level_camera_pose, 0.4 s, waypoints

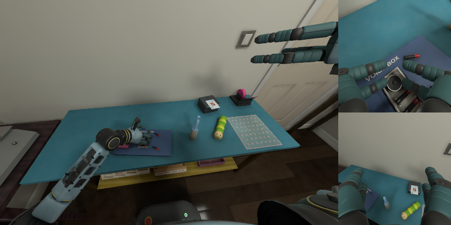R 245 82 285, -47 33 82, 87 4 49, 112, tips 19 -66 131, 19 66 131, -19 66 131, -19 -66 131. L -120 524 345, 49 67 56, 76 -1 -65, 22, tips 19 19 109, 19 -19 109, -19 -20 109, -19 20 109. Base. Camera 558, 0 73 69, 100 0 0
R561520321453533582587504549112t500500500i500500500m500500500r500500500 L470631336549567556576499435022t500500500i500500500m500500500r500500500 B500500500

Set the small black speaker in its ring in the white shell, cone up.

L470632336549567556576499435023m500504497r500495498
